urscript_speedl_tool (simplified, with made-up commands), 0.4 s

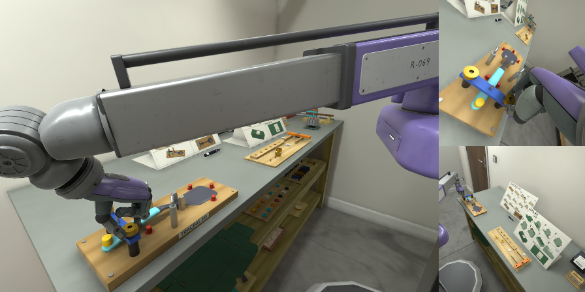R -171 272 328, 0 100 0, 65 0 76, 3, tips 10 30 121, 17 64 123, 7 32 69, -8 29 64, -17 31 56. Base. Camera 358, 0 32 95, 100 1 0

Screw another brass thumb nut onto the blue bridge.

speedl(in_tool([0.000, -0.001, -0.003, 0.01, 0.00, -0.13]), a=5)
rq_move(243)
set_thumb([-0.041, -0.090, 0.048])
set_index([-0.017, 0.096, 0.043])
set_middle([0.000, 0.000, 0.000])
set_ring([0.000, -0.002, 0.003])
set_little([-0.003, 0.001, -0.002])
set_base([0.000, 0.000, 0.000])
